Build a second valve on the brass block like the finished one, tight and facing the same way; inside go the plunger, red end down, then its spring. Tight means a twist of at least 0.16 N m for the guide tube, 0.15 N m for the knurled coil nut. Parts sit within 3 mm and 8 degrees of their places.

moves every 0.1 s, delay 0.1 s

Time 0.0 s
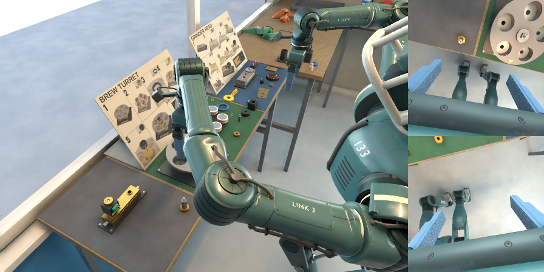C541 R581628472499600500545500589110e656576479 L494632392500600499545500589110e510592321

hold
B501501499
B504505498
B507510495
B511516493
B515520491
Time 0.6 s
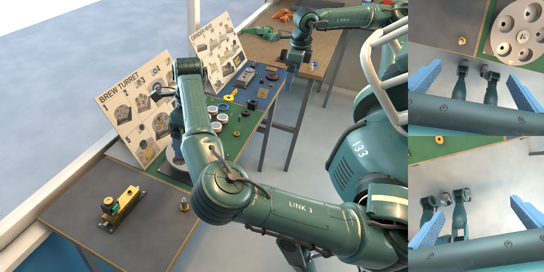C541 R580629471499600500546500589110e655576477 L492632392500600499546500589110e508592320

B518525489
B521528487
B523532485
B525534484
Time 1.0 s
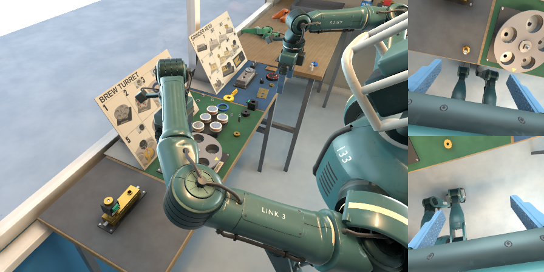C541 R572629467499600500548500587110e648576471 L483632391500600499549500587110e496592319

B527536483
B528537483
B528538482
B528538482
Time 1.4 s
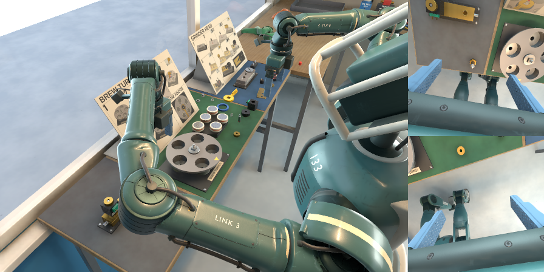C541 R561628461499600500553500585110e636576461 L468632389500600499553500585110e477592317

B527537483
B526535484
B524532485
B522530486
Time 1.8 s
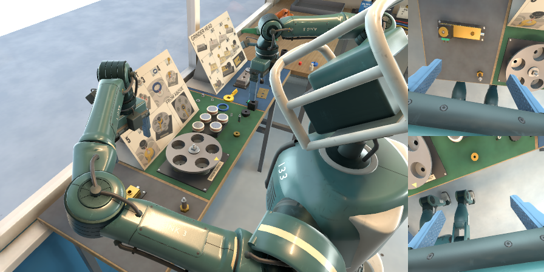C541 R549628455500600500557500582110e624576452 L452632388500600499557500582110e458592315

B519526488
B516522489
B513517492
B509513494
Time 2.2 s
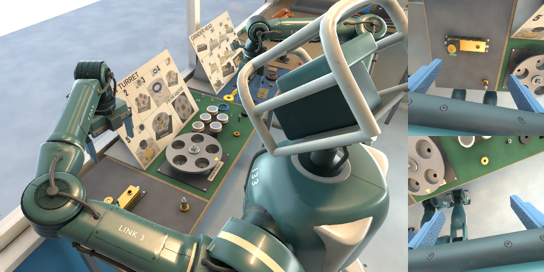C541 R540628451500600501560500580110e615576445 L440632388500600499560500580110e444592315

B505508496
hold
hold
hold
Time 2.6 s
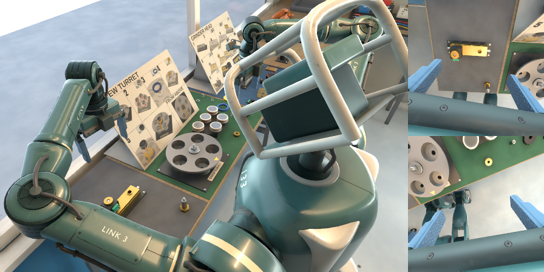C541 R537628450500600501561500579110e612576443 L437632388500600499561500579110e439592315

hold
hold
hold
R501500502500501500500
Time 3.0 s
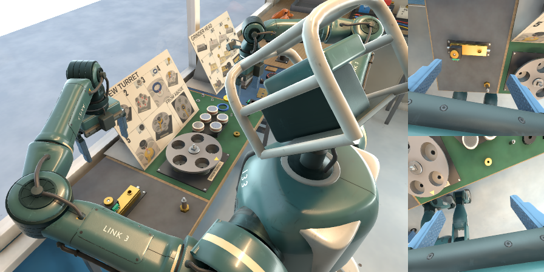C541 R537628450500600500561500579110e612576443 L437632389500600499561500579110e439592315

R503500505500503501500
R505500509500505501500
R508501513500508502500e509505498
R510502516500511503500e512506496
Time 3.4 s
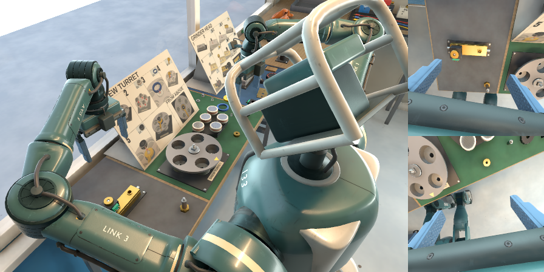C541 R538628452499600500564501577110e614577443 L437632389500600499561500579110e439592315

R512503519500513503500e515509497
R515504522500515503500e515513498
R517506524499516504500e517515498
R518510525499517504500e517518498
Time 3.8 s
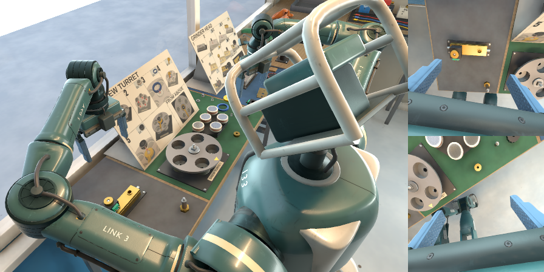C541 R543630460494600501577504564110e619581442 L437632389500600499561500579110e439592315

R518513525498519504500e516521499
R518517524497519503500
R517520523496519503500e513526501
R515524521496518503500e510528503
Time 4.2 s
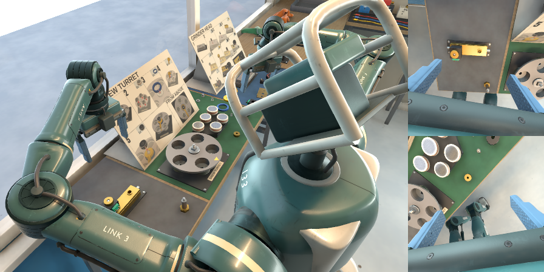C541 R551635471488599500590511541110e626590442 L437632389500600499561500579110e439592315

R511527520495518502500e506529505
R507529518495517501500e503530506
R504531515495515501500e499529507
R499531512495513500500e496527508
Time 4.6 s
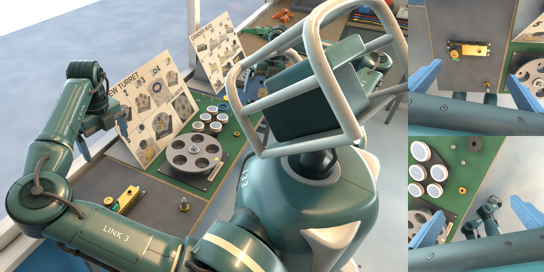C541 R556646479484599496597517515110e629602444 L437632389500600499561500579110e439592315

R495531510496512498500e492525511
R491530509496511497500e488522511
R488527508497509497500
R487526507498508496500
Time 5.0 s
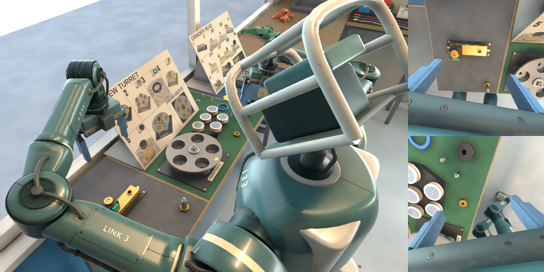C541 R554658484484598492599516497110e626613448 L437632389500600499561500579110e439592315

R486522507500507496500e482512511 Le500501500
R485518507501506495500e482507511
R484514508502505495500e481504511
R486513506502504495500e482503510
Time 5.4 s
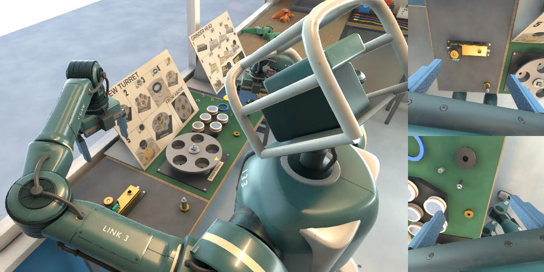C541 R549668487489599492598510486110e619618452 L437632389500600499561500579110e439592315

R489509506503504495500e485500508
R490506506504503495500e486499507
R491504506504502496500e487499506
R494503506503502497500e491499504
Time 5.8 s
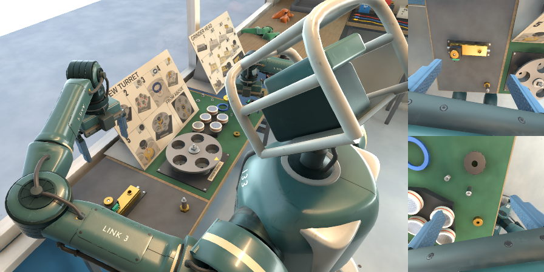C541 R543672489496600496598503481110e611619456 L437632389500600499561500579110e439592315

R495502504502502498500e492497504
R497500503502501498500
R498500502
hold
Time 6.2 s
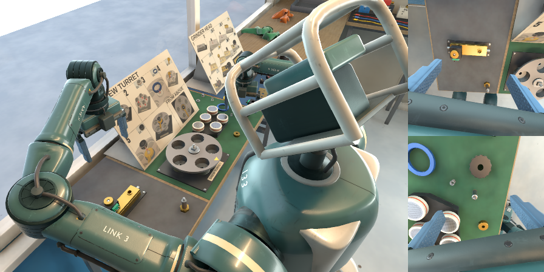C541 R541673491500600500598500478110e608618457 L437632389500600499561500579110e439593315

hold
hold
R500501500500500500484 L498503489500490500494
R500503501500500500468 L496507476500479500484
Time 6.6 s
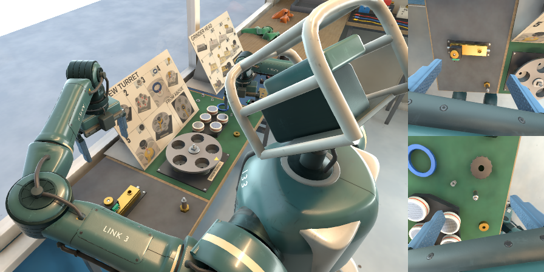C541 R541673492500600500598500478110e607618457 L437632388500600499560500580109e439593315

R500505501 L494511461501467500500
R500505500500500500463 L493513453501459500488
R501505500 L492514448500455500500e495504447
R501505501500500500465 L492514448500454499487e499505448
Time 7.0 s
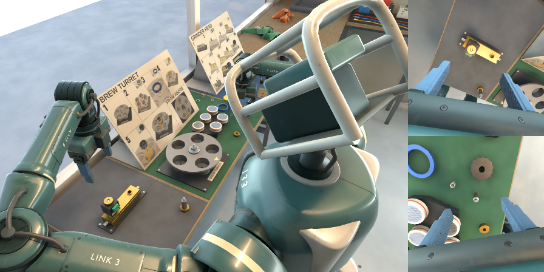C541 R541675492500600500598500478077e607619457 L435637372500600500514500599083e436595300

R501506501 L492514448500454499500e503506448
R500507501500500500471 L492514448500454499487
R500511501 L492514448500455499500
R500515501 L492514449500455500489
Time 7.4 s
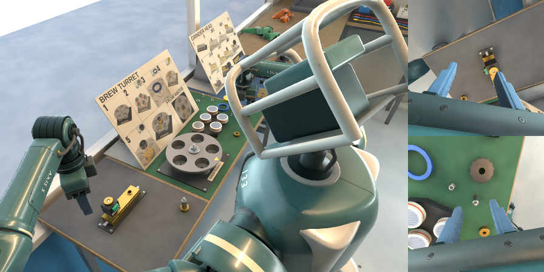C541 R541678492500600500598500478041e607619457 L431643350500600501450500587062e437597278

R500518500 L493513450499456500500
R500516500500500500474 L494512455499460499495
R500510500 L495510465500469499500
R500504500 L496507476500479500500
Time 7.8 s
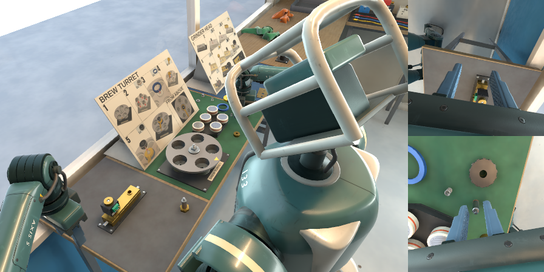C541 R541684493500600500598500478021e607620458 L428648330500600500410500543048e442604259

L498503488499489500500
hold
L500500500500500500500
hold
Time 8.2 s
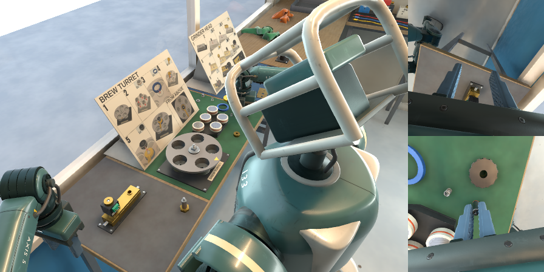C541 R541685493500600500598500478010e607621458 L428650326500600500405500530048e445606253

hold
L500500501
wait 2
R500488500
R500473500
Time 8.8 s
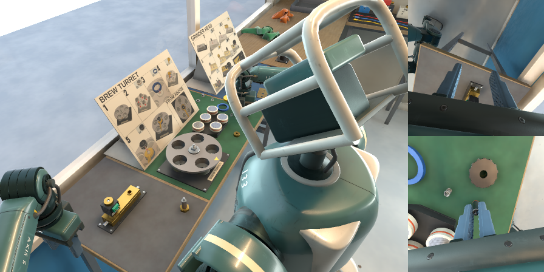C541 R541685493500600500598500478010e607621457 L428650326500600500405500530048e445606253

R499457501
R499448501
R499444500
R498445497
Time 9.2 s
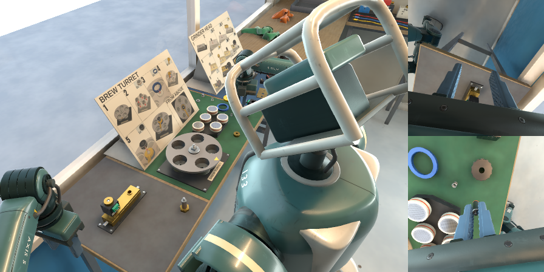C541 R541669493500600500598500478010e607618457 L428650326500600500405500530048e445606253

R489453488500498500500
R478465478500497500500e485490504
R469483468500495499500e482492505
R464500462500494499500
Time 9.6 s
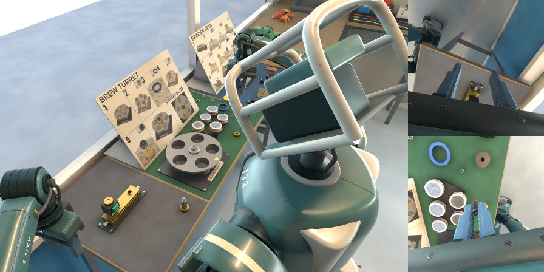C541 R537649488499600500598501481010e603614459 L428650326500600500405500530048e445606253

R461509459500494500500
R461510459500494501500
R462510459499494500500
R462511460499494500500
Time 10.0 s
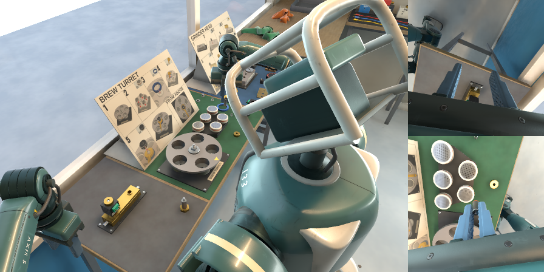C541 R521651472500600501599500489010e593614461 L428650326500600500405500530048e445606253

R461511460500494500500
R462510460500494500500
R462510459500494501500e460501499
R462510459500494501500e458501496
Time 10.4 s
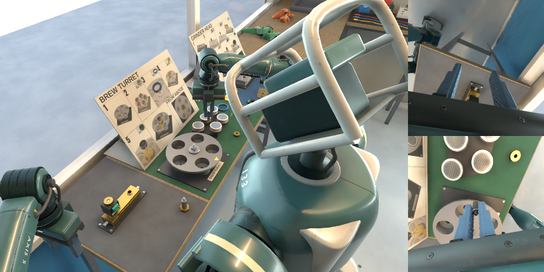C541 R505655455501600500600499498010e577615462 L428650326500600500405500530048e445606253

R462509460500494501500e457501493
R461510460499494500500e455502490
R461509459499494500500
R462510460500494500500
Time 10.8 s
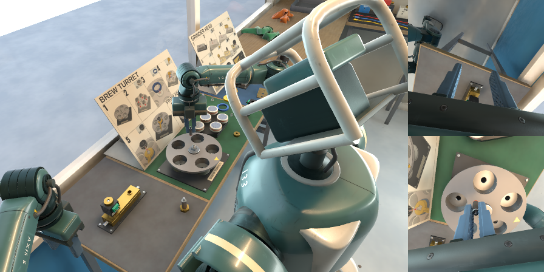C541 R488659438500600500600500507010e559616459 L428650326500600500405500530048e445606253

R462510460500494501500
R462510459500494501500
R462510459500494501500
R462510460500494500500
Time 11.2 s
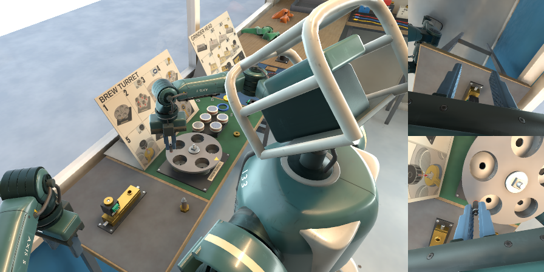C541 R472663421500600500599500515010e540617451 L428650326500600500405500530048e445606253

R461510459500494500500
R462510460500494501500
R464509462500494501500
R467508465500495501500
